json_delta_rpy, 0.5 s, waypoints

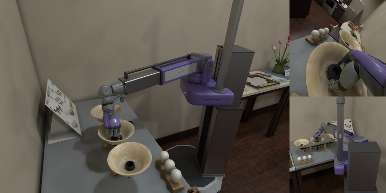R 571 452 142, 0 0 -100, -42 91 0, 28, tips 14 15 123, 15 80 123, 6 36 87, -9 32 78, -18 32 70. Base. Camera 447 1177 726, -2 -90 -44, -100 2 1

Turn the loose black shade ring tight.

{"arm": {"position": {"x": 0.7, "y": 0.5, "z": -0.9}, "rotation": {"roll": 0.0, "pitch": -0.2, "yaw": -40.6}, "grip": 0.11, "thumb": {"thumb_x": 2.4, "thumb_y": 17.6, "thumb_z": -4.7}, "index": {"index_x": 2.3, "index_y": -23.4, "index_z": -2.9}, "middle": {"middle_x": 0.6, "middle_y": -3.7, "middle_z": -7.5}, "ring": {"ring_x": 0.1, "ring_y": -1.9, "ring_z": -6.8}, "little": {"little_x": 1.6, "little_y": -1.1, "little_z": -7.3}}, "base": {"forward": 0.1, "left": 0.0, "turn_left": 0.0}}
